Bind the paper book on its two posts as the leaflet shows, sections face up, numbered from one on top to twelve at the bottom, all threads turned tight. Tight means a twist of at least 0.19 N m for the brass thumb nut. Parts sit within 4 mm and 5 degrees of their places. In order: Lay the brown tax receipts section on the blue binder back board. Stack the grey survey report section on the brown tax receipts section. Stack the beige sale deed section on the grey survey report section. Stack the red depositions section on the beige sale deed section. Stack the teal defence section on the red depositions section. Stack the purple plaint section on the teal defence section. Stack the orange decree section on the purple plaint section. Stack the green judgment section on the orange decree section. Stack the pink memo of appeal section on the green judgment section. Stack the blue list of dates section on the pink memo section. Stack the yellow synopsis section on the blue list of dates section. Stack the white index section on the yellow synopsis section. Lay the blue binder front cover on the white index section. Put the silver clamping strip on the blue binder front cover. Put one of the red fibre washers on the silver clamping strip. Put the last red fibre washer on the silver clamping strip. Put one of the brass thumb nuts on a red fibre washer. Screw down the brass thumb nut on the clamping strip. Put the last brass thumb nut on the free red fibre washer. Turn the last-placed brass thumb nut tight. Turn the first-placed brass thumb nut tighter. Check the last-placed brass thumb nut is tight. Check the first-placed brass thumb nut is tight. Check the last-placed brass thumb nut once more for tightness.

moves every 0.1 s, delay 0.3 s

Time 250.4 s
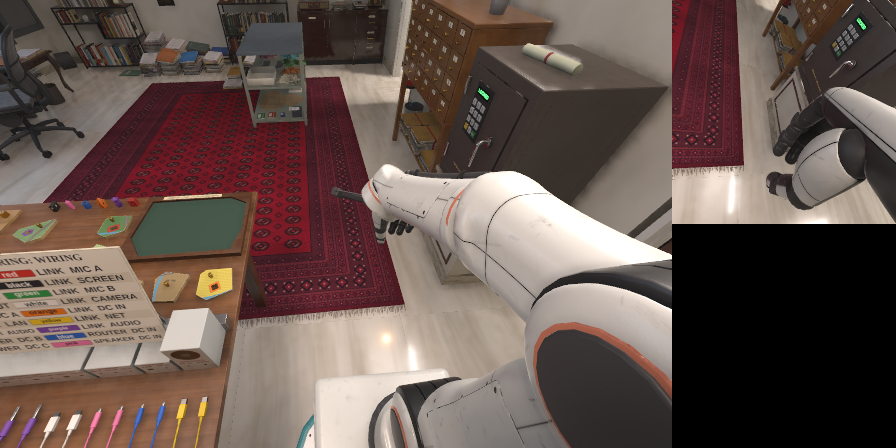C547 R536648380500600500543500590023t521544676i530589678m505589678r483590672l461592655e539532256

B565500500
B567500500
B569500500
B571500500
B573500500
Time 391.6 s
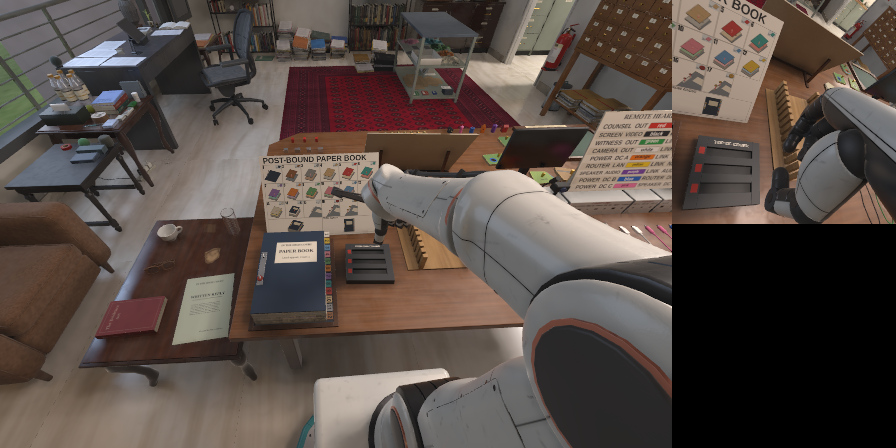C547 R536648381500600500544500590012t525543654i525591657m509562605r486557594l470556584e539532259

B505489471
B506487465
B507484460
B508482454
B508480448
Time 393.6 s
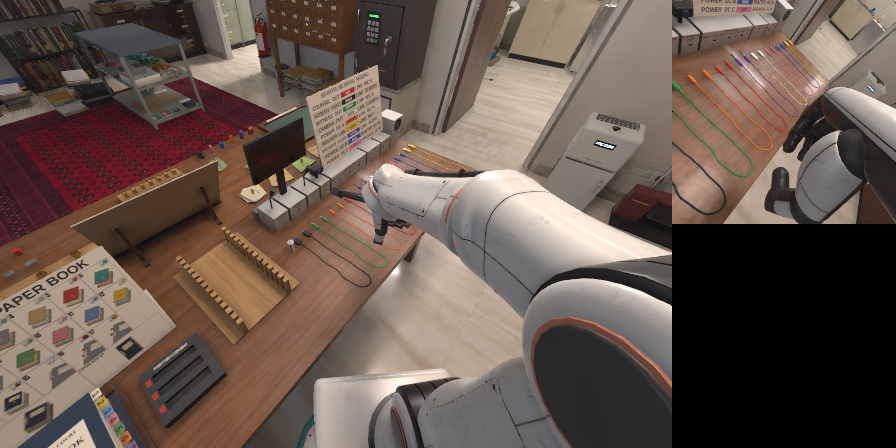C547 R536648380500600500544500590012t525543654i525591657m509562605r486557594l470556584e539532259

B512469421
B511471426
B511473430
B510474432
B510476437
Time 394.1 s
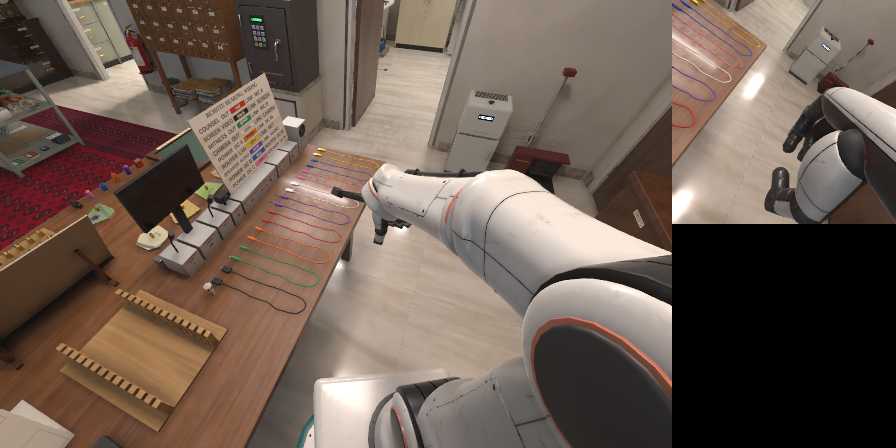C547 R536648380500600500544500590012t525543654i525591657m509562605r486557594l470556584e539532259

B509477441
B509479445
B508481451
B507484458
B506486463
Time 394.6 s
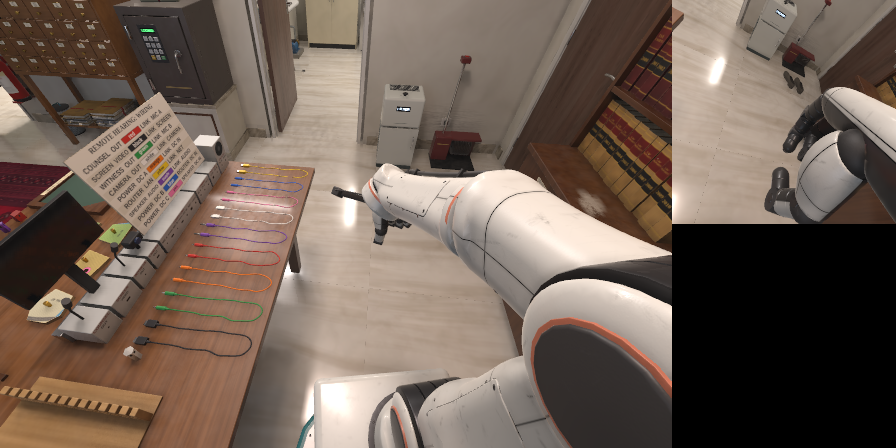C547 R536648380500600500544500590012t525543654i525591657m509562605r486557594l470556584e539532259

B505488469
B504490475
B503493482
B502496489
B501498495
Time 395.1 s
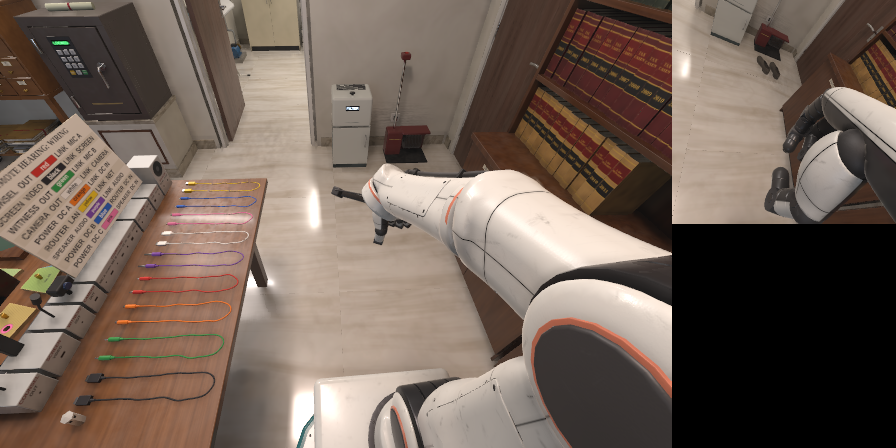C547 R536648380500600500544500590012t525543654i525591657m509562605r486557594l470556584e539532259

B502500499
B506500500
B511500500
B515500500
B520500500
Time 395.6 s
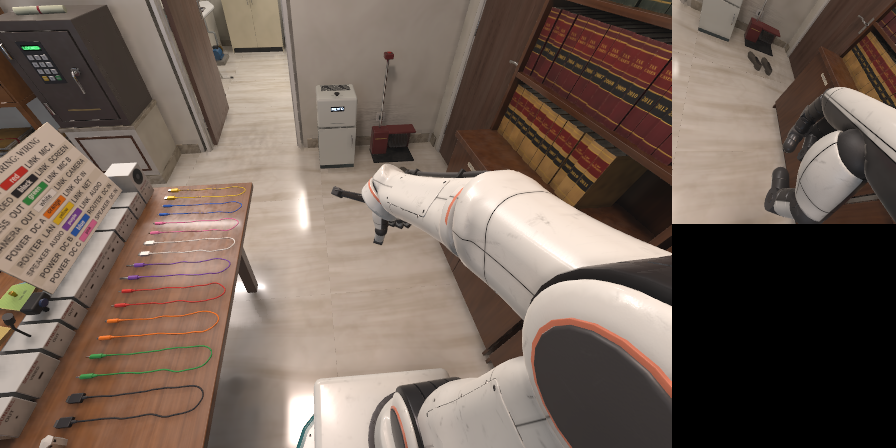C547 R536648381500600500544500590012t525543654i525591657m509562605r486557594l470556584e539532259

B524501500
B528501500
B533501500
B538500500
B541500500
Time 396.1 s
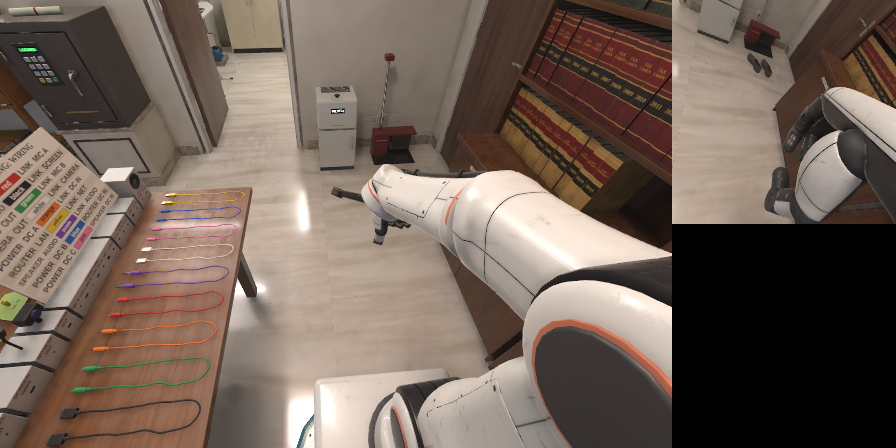C547 R536648381500600500544500590012t525543654i525591657m509562605r486557594l470556584e539532259

B545501500
B548501500
B552501500
B554500500
B557500499
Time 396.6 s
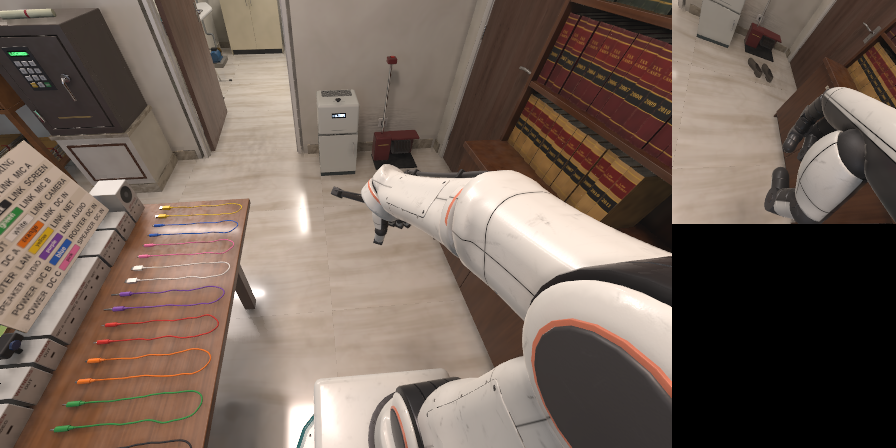C547 R536648381500600500544500590012t525543654i525591657m509562605r486557594l470556584e539532259

B561501499
B564501500
B566501500
B568501500
B570501500
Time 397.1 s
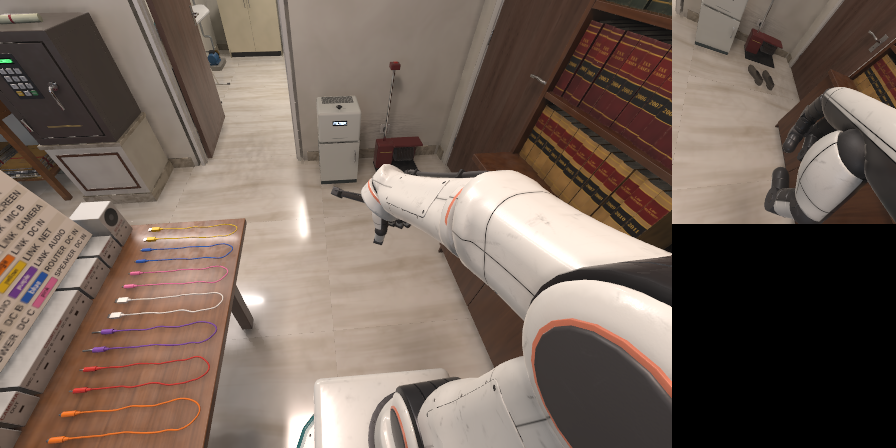C547 R536647381500600500544500590012t525543654i525591657m509562605r486557594l470556584e539532259

B571501500
B573501499
B573501499
B574501500
B574501500
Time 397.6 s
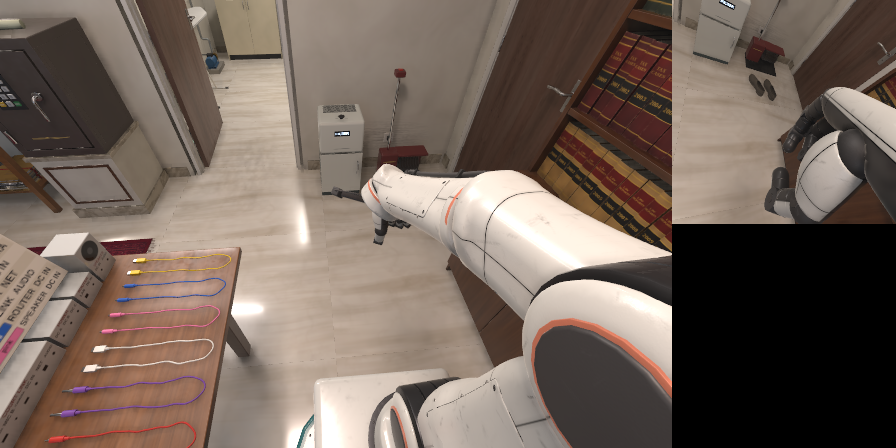C547 R536647381500600500544500590012t525543654i525591657m509562605r486557594l470556584e539532259

B575501500
B574501500
B573501499
B574501499
B571501500
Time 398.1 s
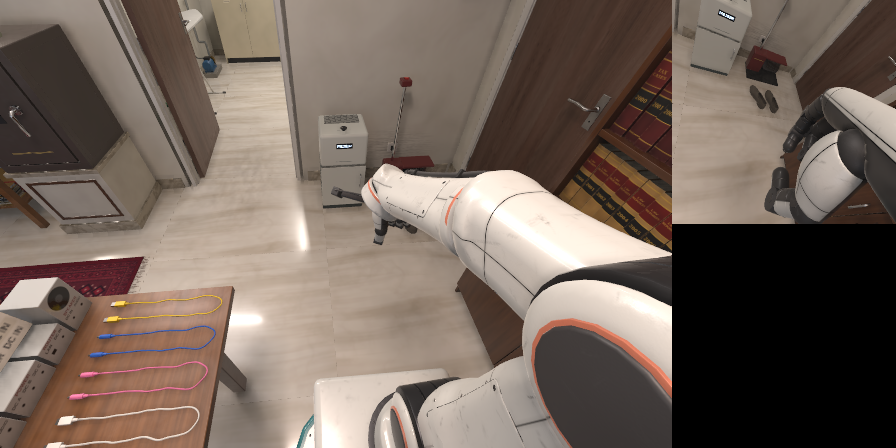C547 R536648380500600500544500590012t525543654i525591657m509562605r486557594l470556584e539532259

B571501500
B569501500
B567501500
B564501500
B563501499
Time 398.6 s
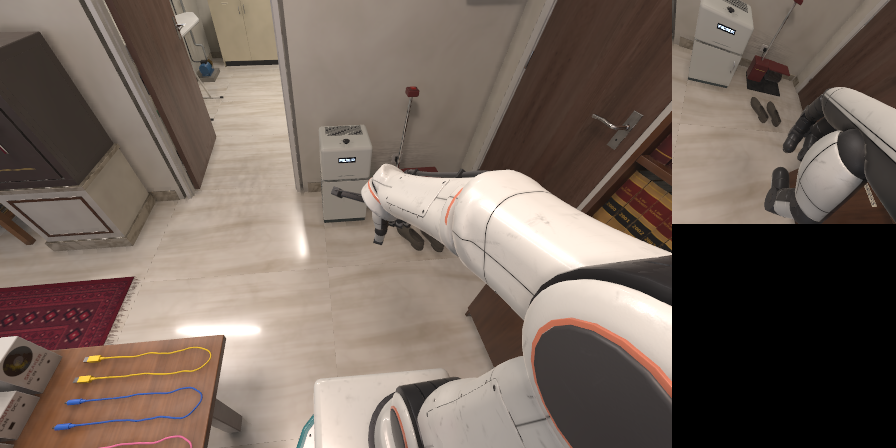C547 R536648380500600500544500590012t525543654i525591657m509562605r486557594l470556584e539532259

B560501499
B557501500
B554501500
B551501500
B548500500
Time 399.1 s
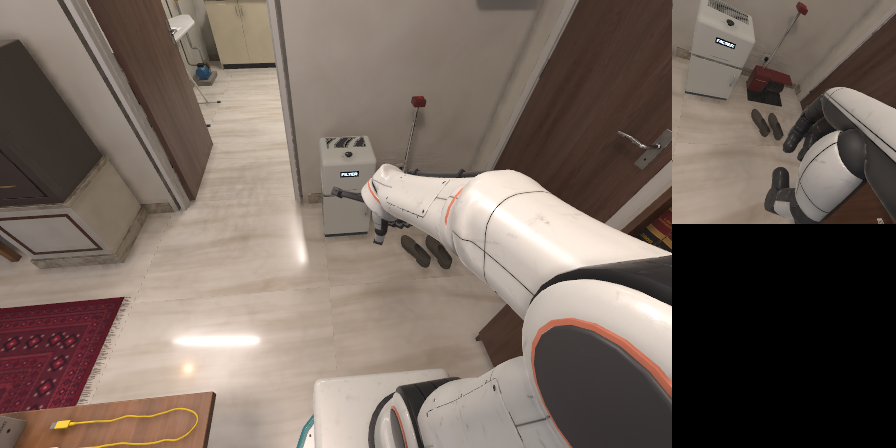C547 R536648380500600500544500590012t525543654i525591657m509562605r486557594l470556584e539532259

B543500500
B540501500
B535501499
B531500499
B527500500
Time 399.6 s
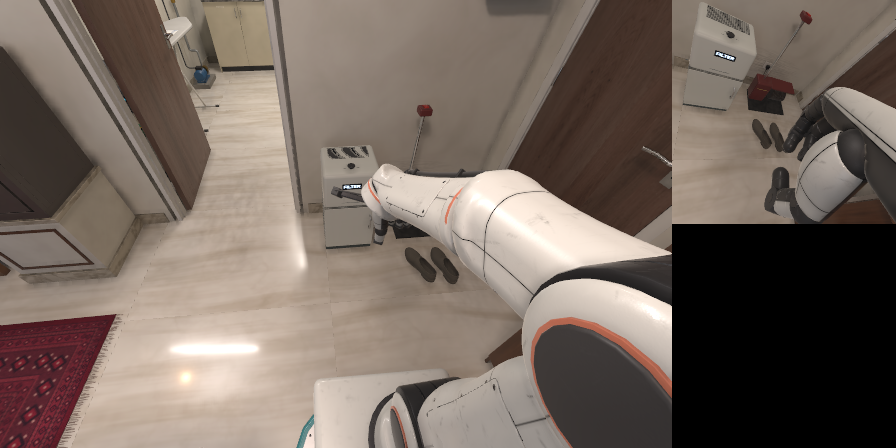C547 R536648380500600500544500590012t525543654i525591657m509562605r486557594l470556584e539532259

B523500500
B518500500
B514500500
B510501500
hold
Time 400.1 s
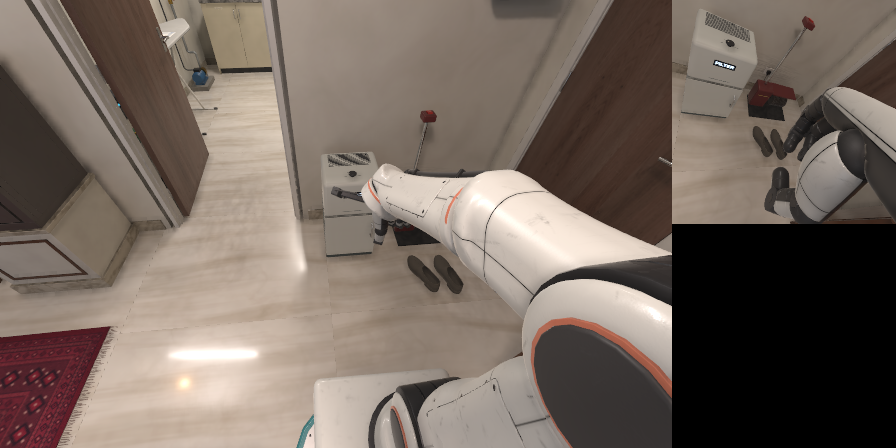C547 R536648380500600500544500590012t525543654i525591657m509562605r486557594l470556584e539532259

B502500502
B505500507
B510500513
B515500520
B519500527
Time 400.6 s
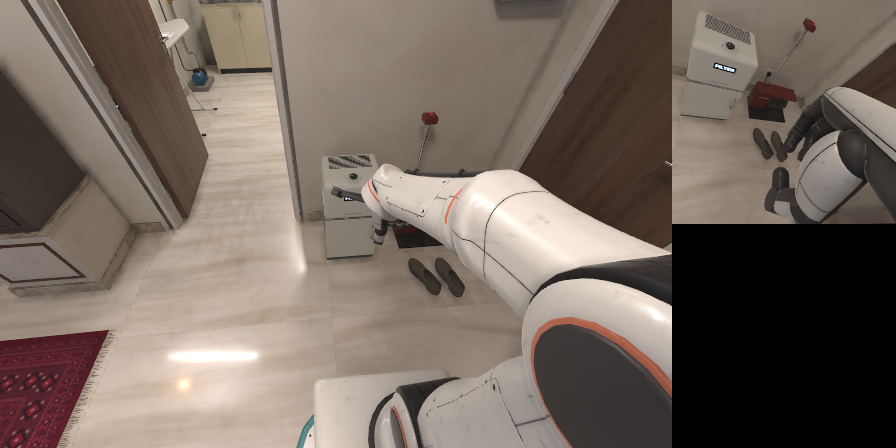C547 R536648381500600500544500590012t525543654i525591657m509562605r486557594l470556584e539532259

B523501533
B528501539
B532501545
B536502551
B540502556
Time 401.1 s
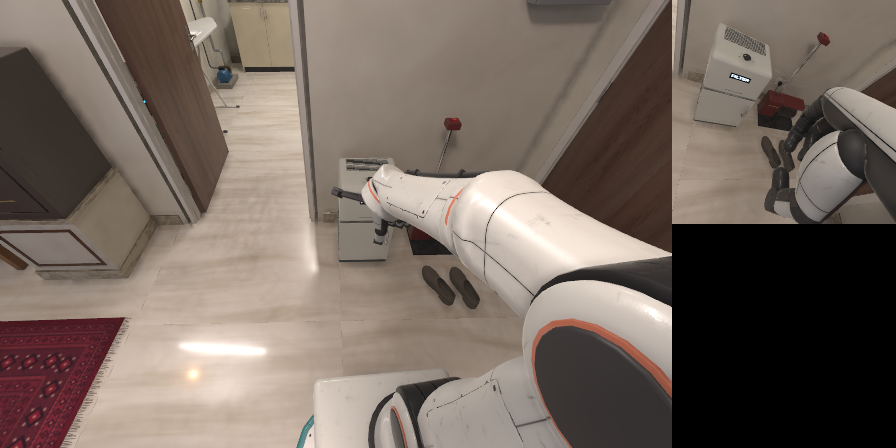C547 R536648381500600500544500590012t525543654i525591657m509562605r486557594l470556584e539532259

B544502562
B546503565
B550504570
B552503573
B554503577
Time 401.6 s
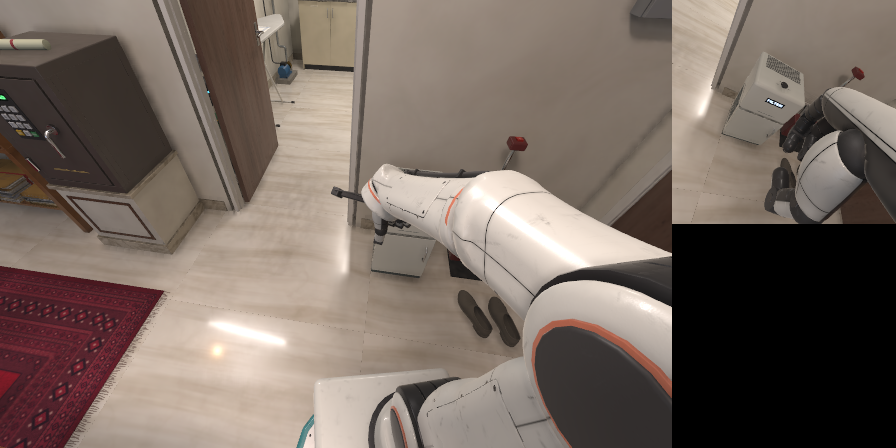C547 R536648380500600500544500590012t525543654i525591657m509562605r486557594l470556584e539532259

B556504579
B558505581
B559505582
B560504584
B558504582
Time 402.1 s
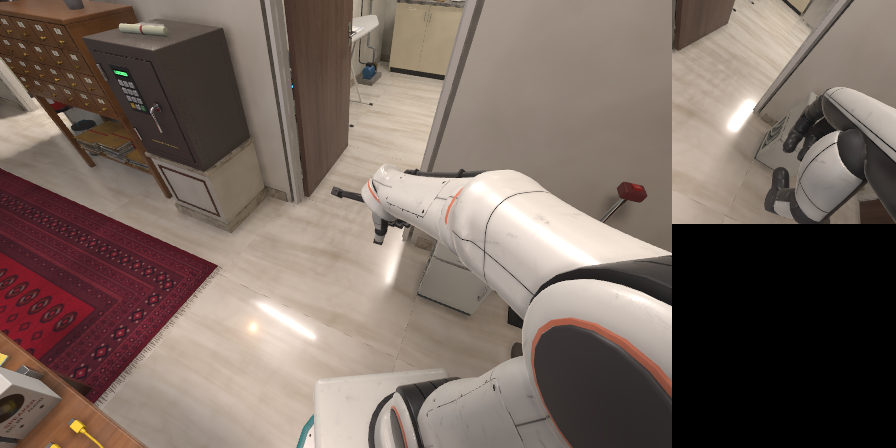C547 R536648381500600500544500590012t525543654i525591657m509562605r486557594l470556584e539532260

B559505584
B559505584
B558504581
B557504580
B555504577
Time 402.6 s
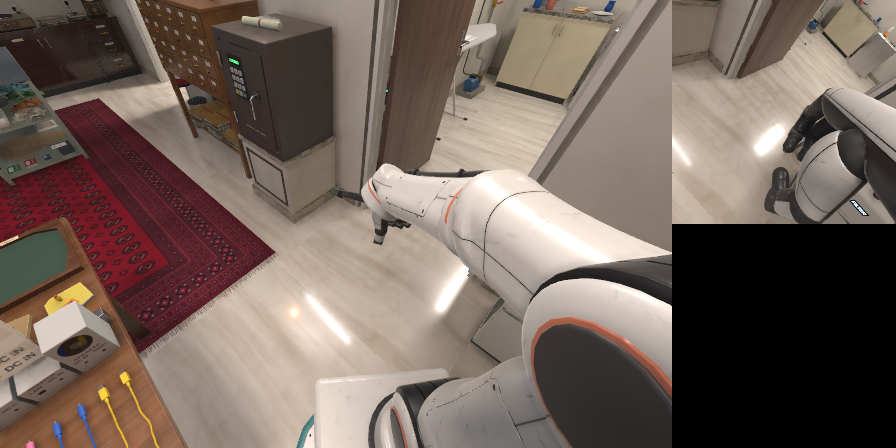C547 R536648381500600500544500590012t525543654i525591657m509562605r486557594l470556584e539532260

B552504574
B551503572
B547503566
B544503562
B541502558
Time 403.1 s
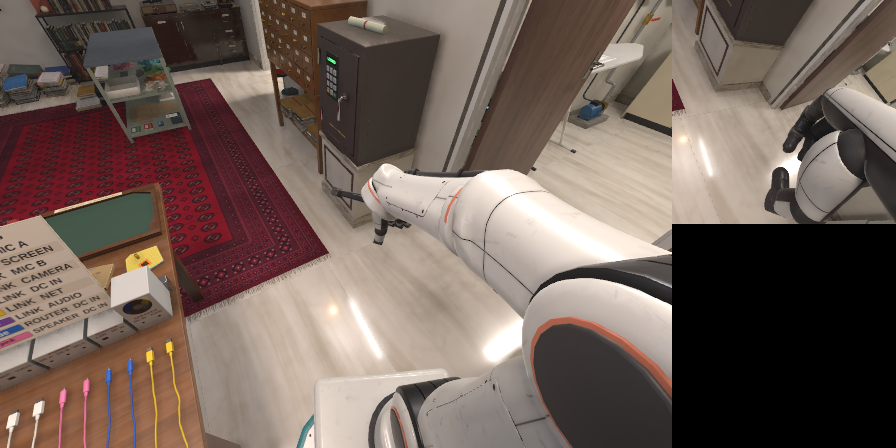C547 R536648381500600500544500590012t525543654i525591657m509562605r486557594l470556584e539532259

B538501554
B535501548
B530501542
B525501536
B521501530
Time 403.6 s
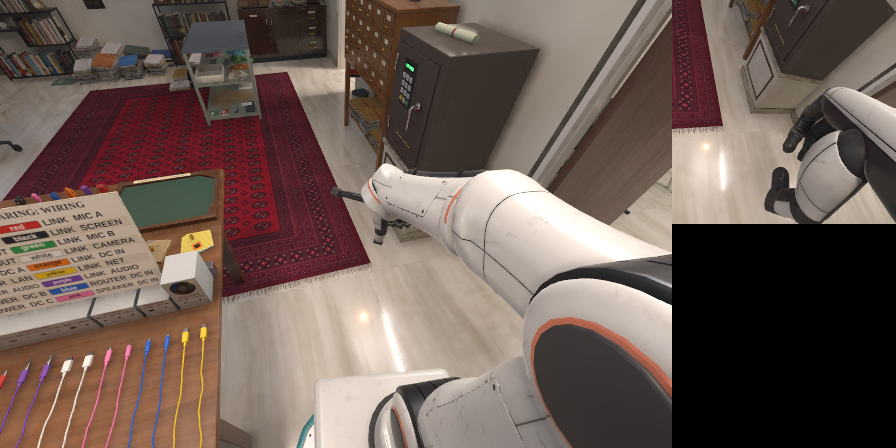C547 R536648380500600500544500590012t525543654i525591657m509562605r486557594l470556584e539532259

B516501522
B512500516
B507500510
hold
B503500500
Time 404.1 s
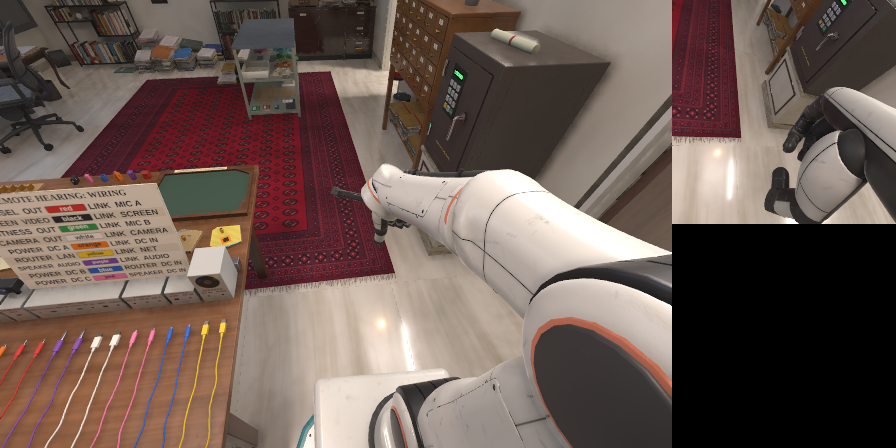C547 R536648380500600500544500590012t525543654i525591657m509562605r486557594l470556584e539532259

B506500500
B511500500
B515500500
B520500500
B524500500
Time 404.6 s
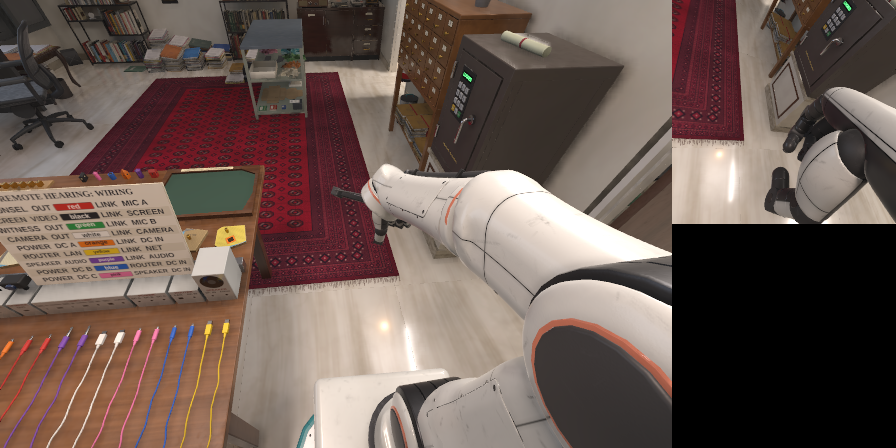C547 R536647381500600500544500590012t525543654i525591657m509562605r486557594l470556584e539532259

B527500500
B531500500
B535500500
B539500500
B542500501
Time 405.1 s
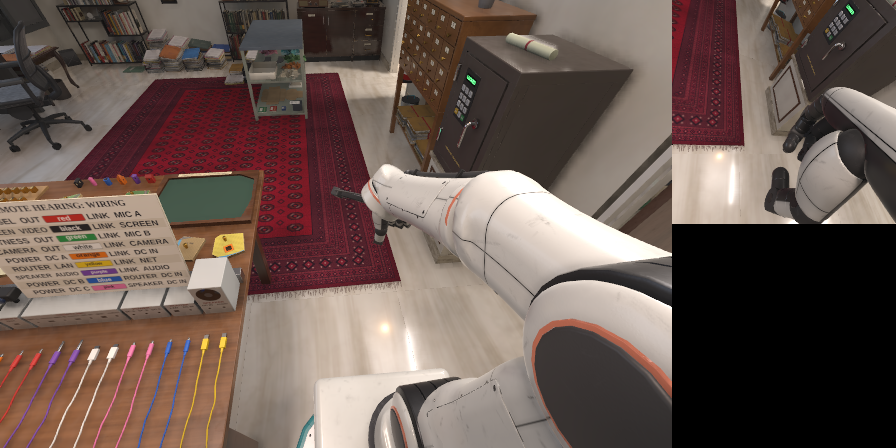C547 R536648381500600500544500590012t525543654i525591657m509562605r486557594l470556584e539532259

B546500501
B550500500
B552500500
B555500501
B558500501
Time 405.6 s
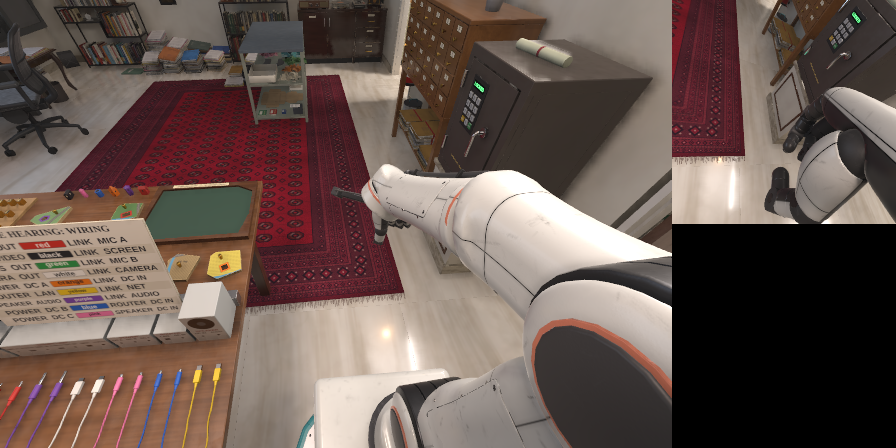C547 R536647381500600500544500590012t525543654i525591657m509562605r486557594l470556584e539532260

B561500500
B562500500
B565500501
B568500501
B569500501
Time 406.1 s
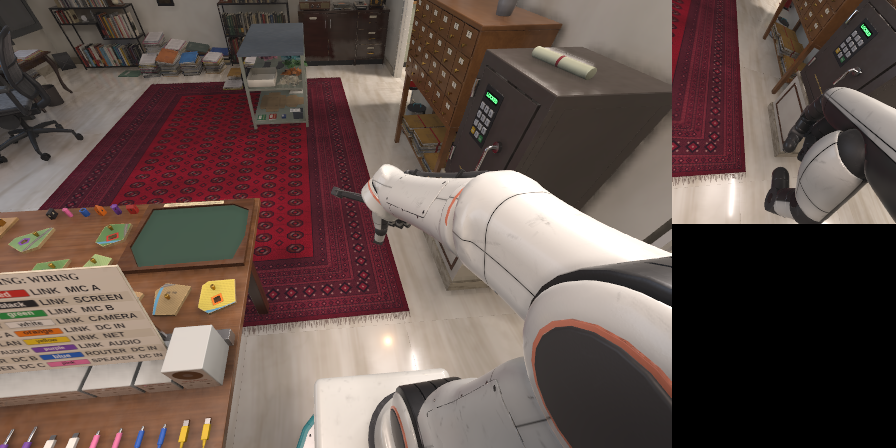C547 R536648380500600500544500590012t525543654i525591657m509562605r486557594l470556584e539532259

B570500501
B572500500
B572500500
B573500501
B575500501
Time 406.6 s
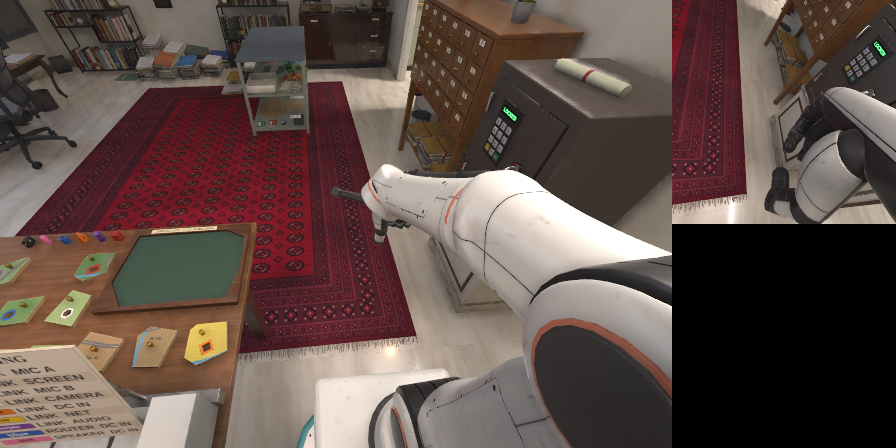C547 R536648381500600500544500590012t525543654i525591657m509562605r486557594l470556584e539532259

B575500501
B574500501
B575500500
B574500500
B573500501
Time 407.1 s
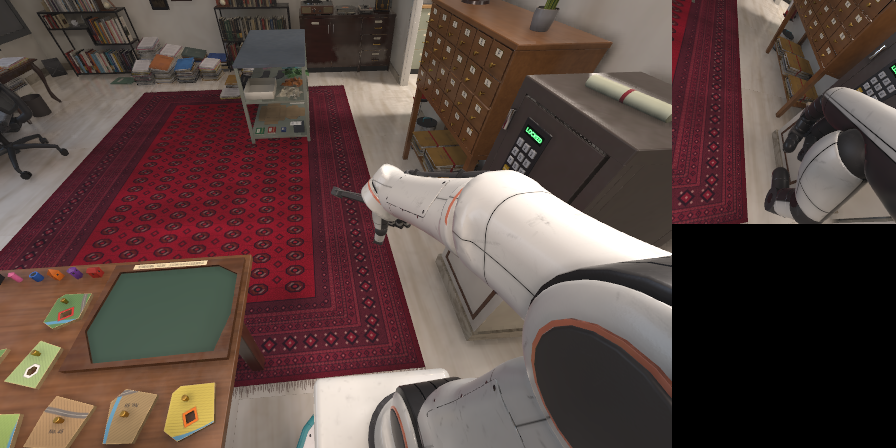C547 R536648380500600500544500590012t525543654i525591657m509562605r486557594l470556584e539532259

B573500501
B573500501
B571500501
B571500499
B571501500
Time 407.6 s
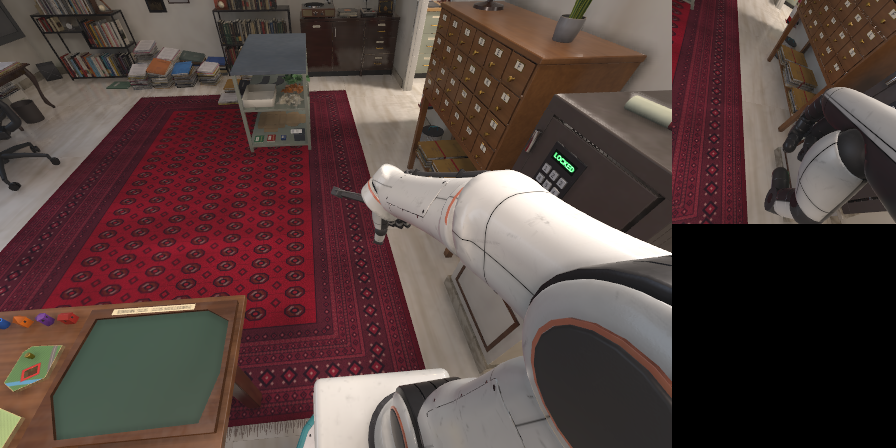C547 R536648381500600500544500590012t525543654i525591657m509562605r486557594l470556584e539532259

B569500501
B563500501
B558500501
B556500500
B553500500
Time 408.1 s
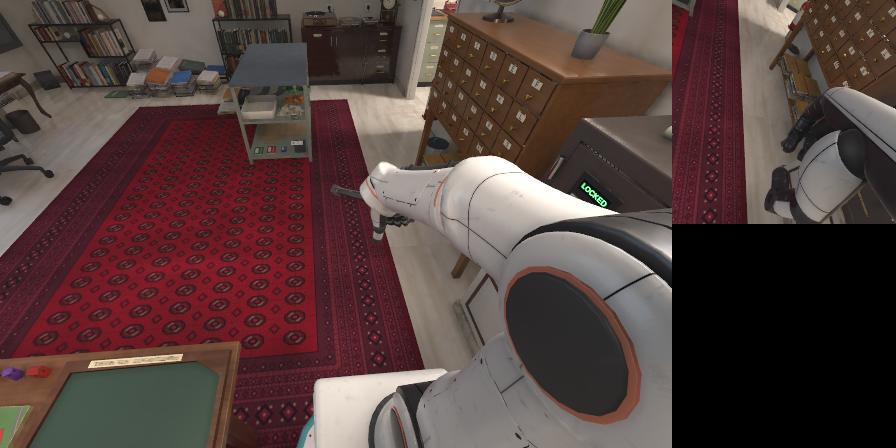C546 R536648386500600500544500590012t525543654i525591657m509562606r486557594l470556584e538533272

B552500501
B549500501
B546500500
B543500500
B540500500
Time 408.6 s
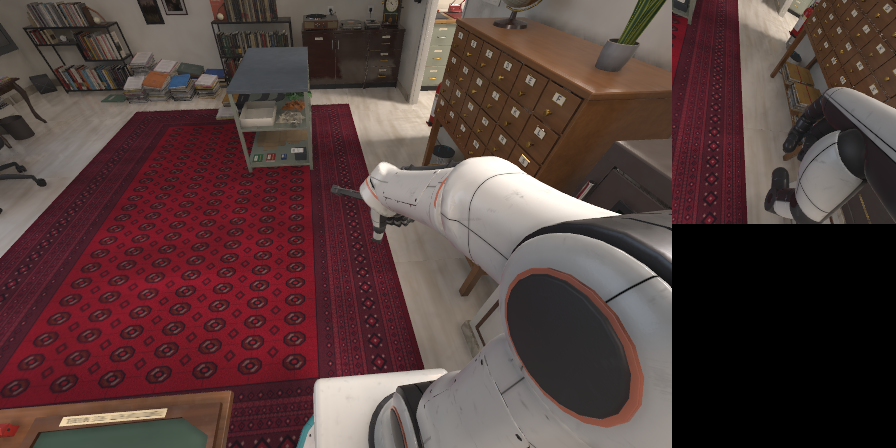C546 R536648387500600500544500590012t525543654i525591657m509562605r486557594l470556584e537533272

B537500501
B533500501
B529500500
B529500499
B527500500
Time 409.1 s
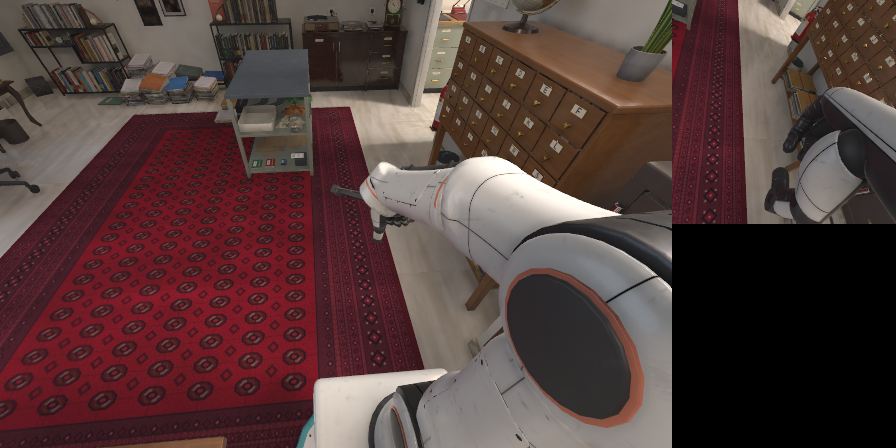C546 R536648387500600500544500590012t525543654i525591657m509562606r486557594l470556584e537533272

B519500501
B510500501
B505500500
hold
hold
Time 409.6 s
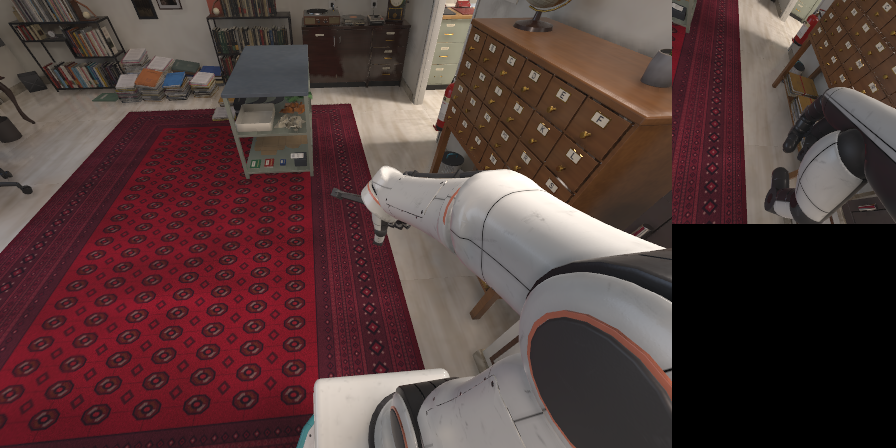C547 R536649380500600500544500590012t525543654i525591657m509562605r486557594l470556584e539534259

hold
hold
hold
hold
B501500501
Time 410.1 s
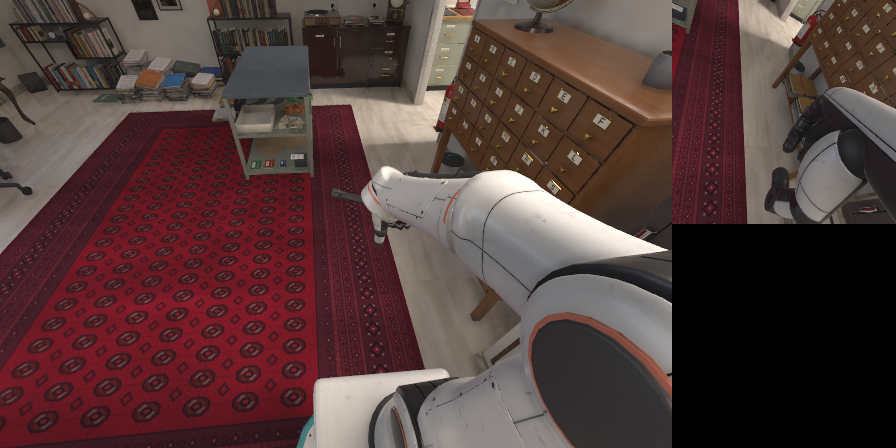C547 R536649380500600500544500590012t525543654i525591657m509562605r486557594l470556584e539534260

B503500504
B508500511
B514499518
B520499525
B524499531
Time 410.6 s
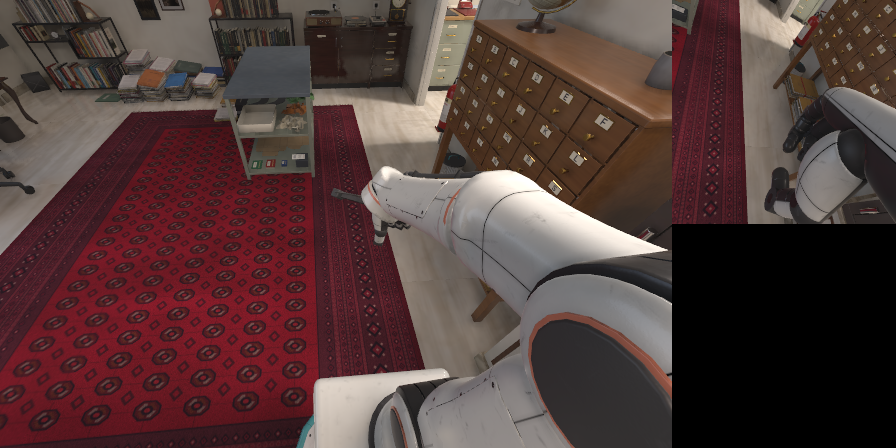C547 R536649381500600500544500590012t525543654i525591657m509562605r486557594l470556584e539534260

B529499538
B533499544
B537500549
B542500555
B546500561
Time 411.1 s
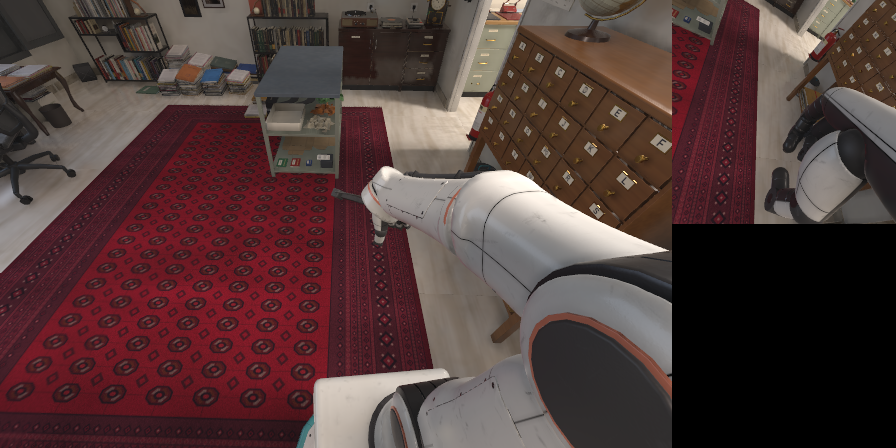C547 R536649381500600500544500590012t525543654i525591657m509562605r486557594l470556584e539534258

B549500565
B552500568
B556500573
B557500575
B560501579
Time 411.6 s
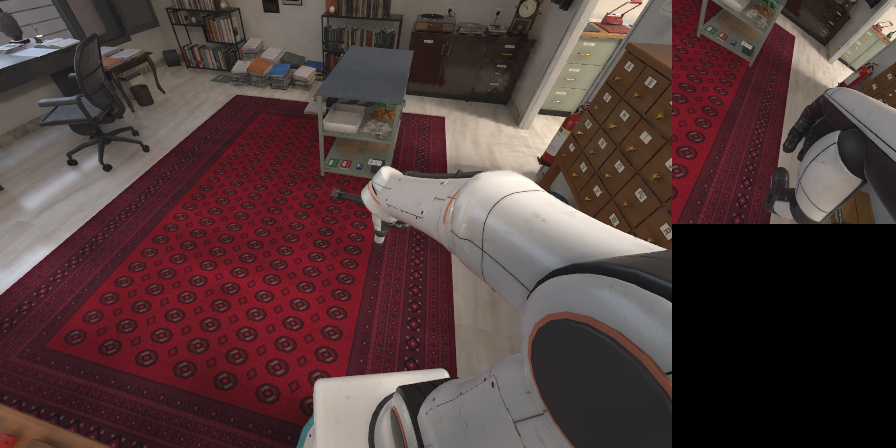C547 R536649381500600500544500590012t525543654i525591657m509562605r486557594l470556584e539534257

B561501581
B562501582
B563501582
B563501583
B564501584
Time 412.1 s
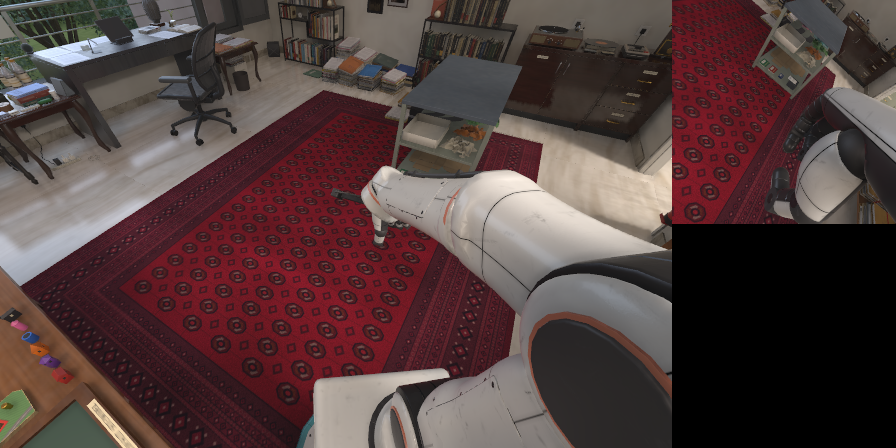C547 R536649380500600500544500590012t525543654i525591657m509562605r486557594l470556584e539534256

B563501583
B562501582
B560501580
B559501577
B556501573
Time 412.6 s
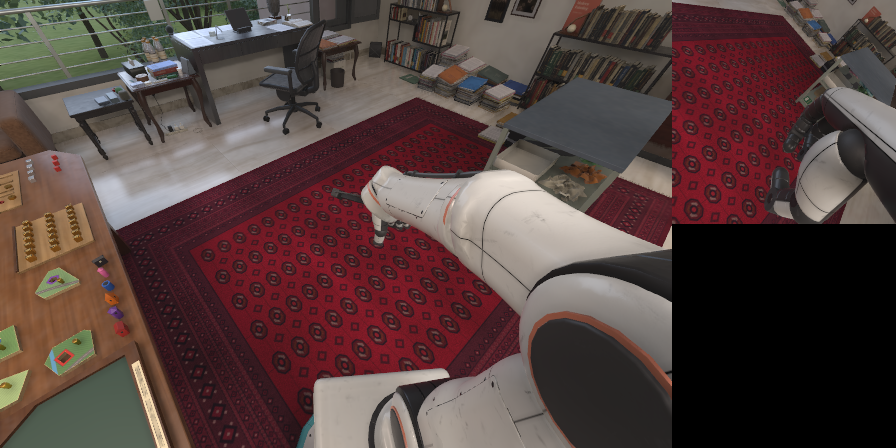C547 R536649380500600500544500590012t525543654i525591657m509562605r486557594l470556584e539534256

B554501571
B550500567
B547500562
B543500557
B538499551
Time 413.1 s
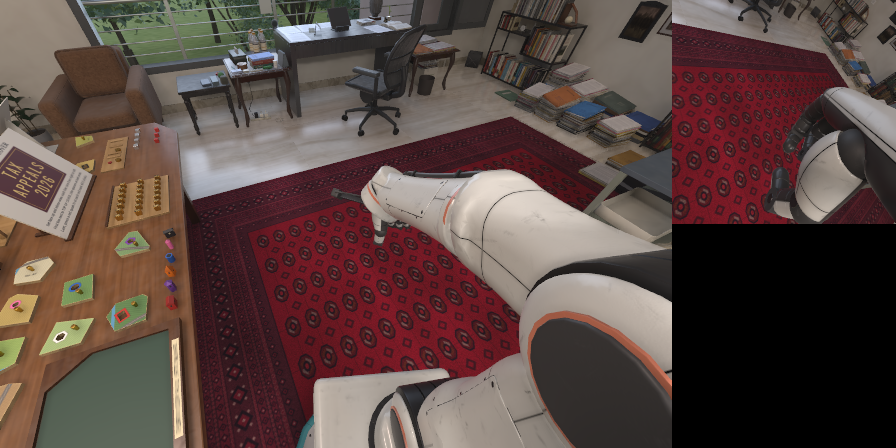C547 R536649380500600500544500590012t525543654i525591657m509562605r486557594l470556584e539534257

B535499546
B531499540
B525500533
B520500527
B515499520
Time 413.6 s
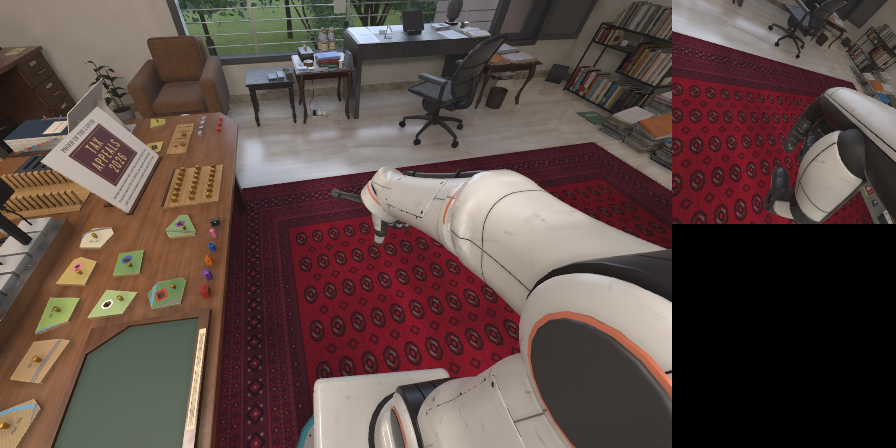C547 R536649380500600500544500590012t525543654i525591657m509562605r486557594l470556584e539534258

B510499513
B505500506
B502500502
B504498502
B508497504
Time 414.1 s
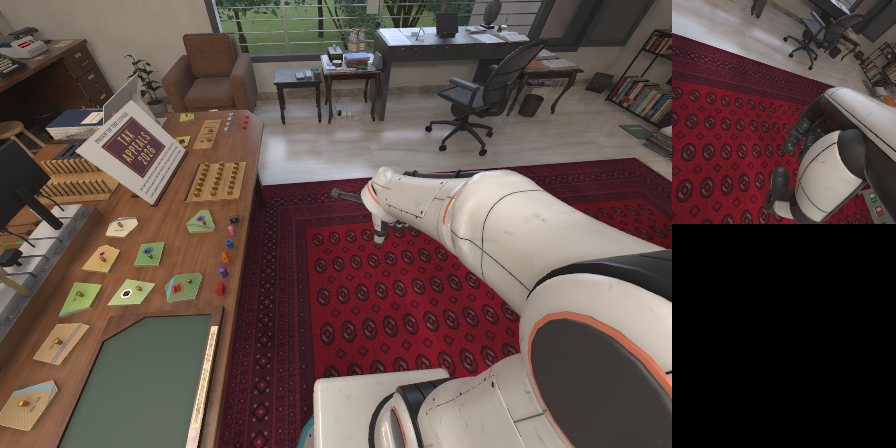C547 R536649380500600500544500590012t525543654i525591657m509562605r486557594l470556584e539534259

B513495505
B517494507
B521493509
B525491511
B528490512
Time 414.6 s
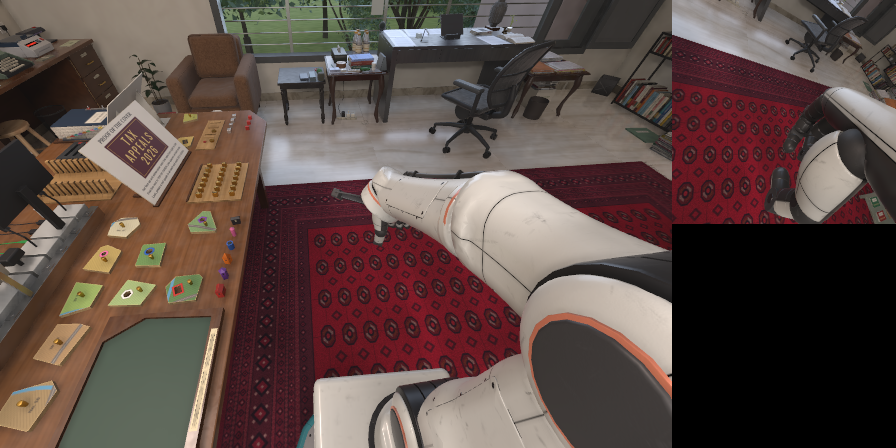C547 R536649381500600500544500590012t525543654i525591657m509562605r486557594l470556584e539534259

B532489514
B536488516
B540486518
B542485518
B546485520
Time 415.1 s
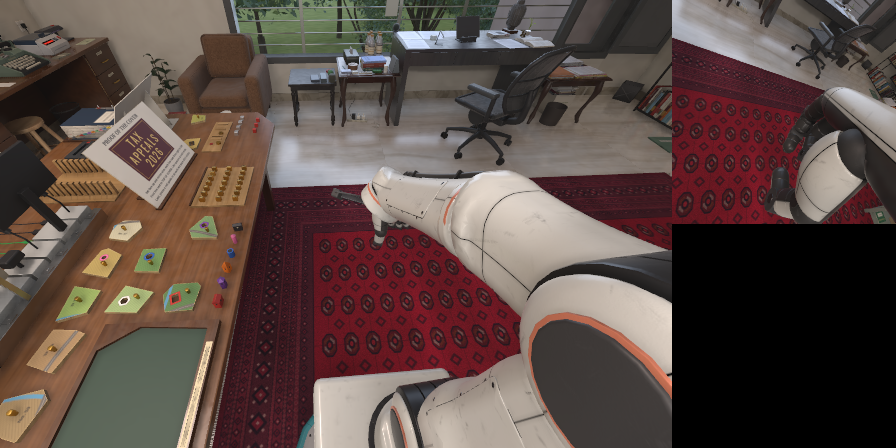C547 R536649381500600500544500590012t525543654i525591657m509562605r486557594l470556584e538534258

B550484522
B553482523
B554481524
B557481525
B560480526
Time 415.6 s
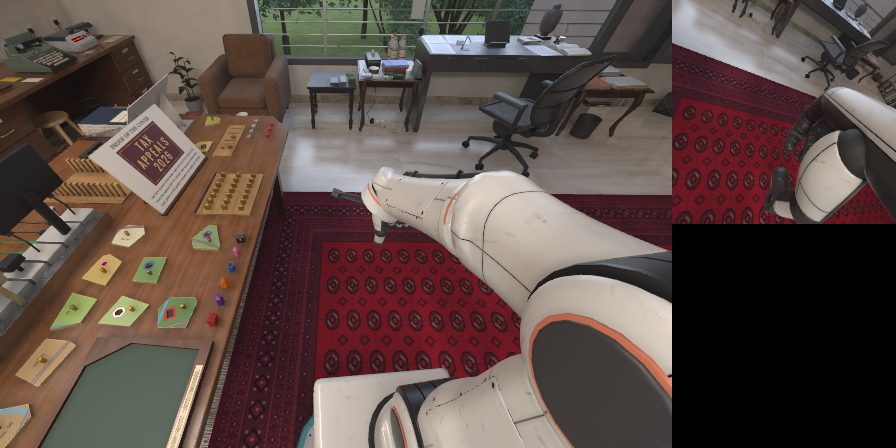C547 R536649380500600500544500590012t525543654i525591657m509562605r486557594l470556584e538534257

B562479527
B564479528
B565479529
B567478529
B568477530
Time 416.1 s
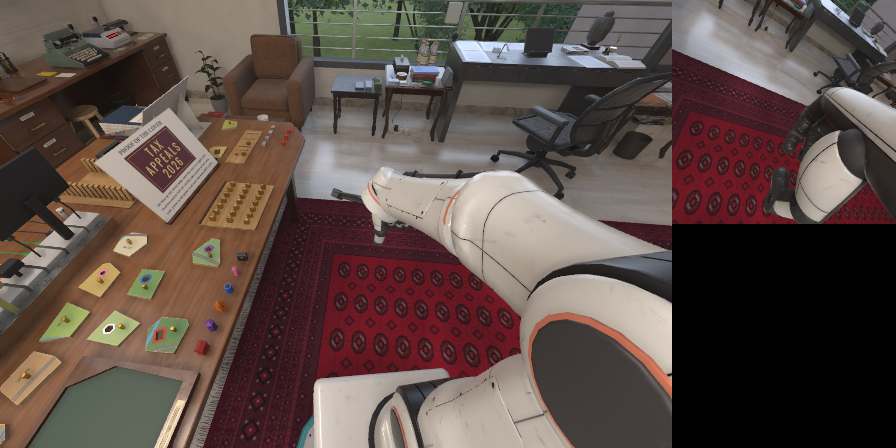C547 R536649380500600500544500590012t525543654i525591657m509562605r486557594l470556584e538534256

B570477530
B570477531
B572476531
B572477531
B571477530
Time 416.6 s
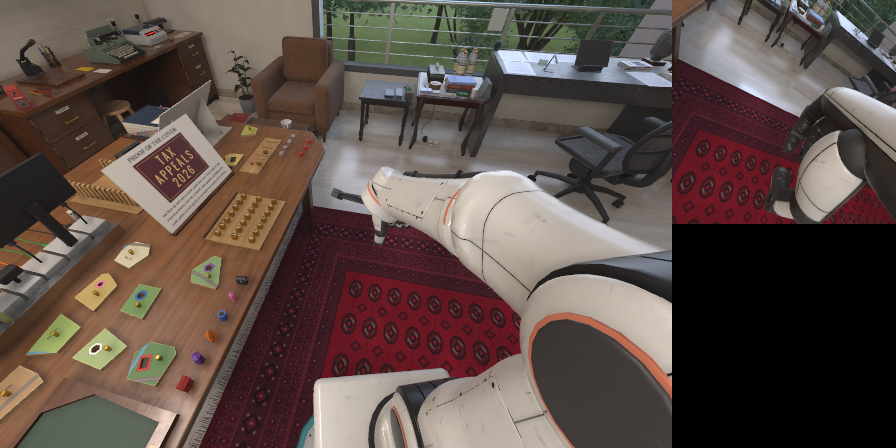C547 R536649381500600500544500590012t525543654i525591657m509562605r486557594l470556584e538534256

B571477531
B571477532
B569477530
B568477530
B567478530
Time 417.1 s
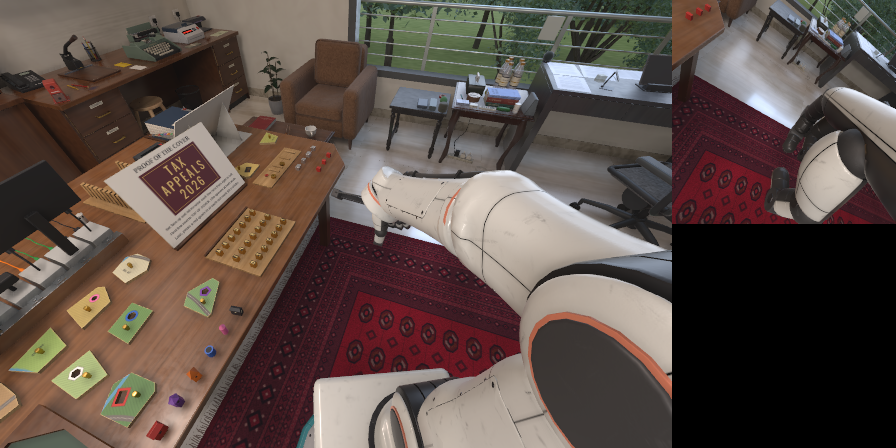C547 R536649380500600500544500590012t525543654i525591657m509562605r486557594l470556584e538534256

B566479529
B564478528
B563479527
B561480527
B559481526
